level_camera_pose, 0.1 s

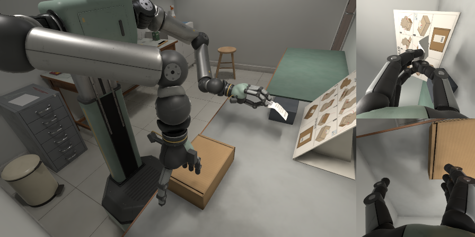R -39 449 332, -4 100 -7, 58 8 81, 118, tips 0 -69 145, 23 67 146, 0 67 146, -23 67 146. L 334 437 701, 84 10 -53, -8 100 5, 0, tips 0 4 143, 23 6 142, 0 -9 146, -23 1 145. Base. Camera 1388, -5 58 81, 100 9 0
R490612333496600493558508581118t500500500i500500500m500500500r500500500 L583609425584510447492600505000t500500500i500500500m500500500r500500500 B500500500

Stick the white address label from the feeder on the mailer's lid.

R492612336496600493558508581119i500500501 L584609425t500490495m500521489 B502487499
